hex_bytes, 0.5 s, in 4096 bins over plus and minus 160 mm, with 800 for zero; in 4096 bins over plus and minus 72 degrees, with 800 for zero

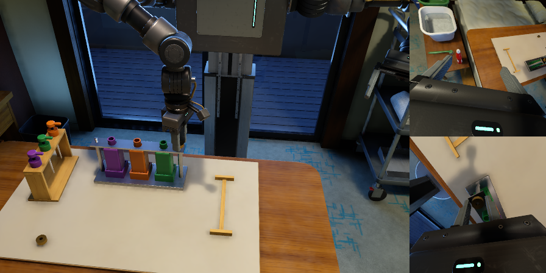R -70 660 825, 0 100 1, -36 1 -93, 34. L 467 473 759, -42 64 -65, -85 -3 53, 110. Base. Camera 820, 0 61 79, 100 -1 0

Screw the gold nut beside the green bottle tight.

8008038017F78021CCB16800800800800800800000800800800
